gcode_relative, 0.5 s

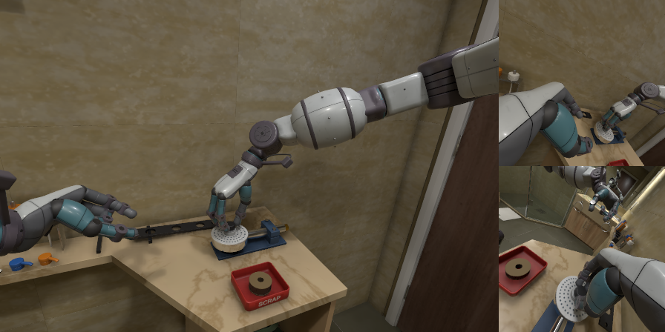R 623 -175 89, -1 -1 -100, 7 100 -2, 18, tips 21 40 152, 34 78 154, 9 77 154. L 576 91 194, -13 -86 -50, -98 18 -4, 29, tips 22 -24 153, 22 -92 155, 8 -54 93. Base. Camera 98 157 476, 76 -56 -33, -57 -82 6

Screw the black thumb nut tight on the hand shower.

T1 G91 G1 X-0.6 Y0.1 Z-0.7 A0.0 B-0.1 C-24.6 S2.9
T2 G91 G1 X0.0 Y0.0 Z0.0 A0.0 B0.0 C0.0 S29.1
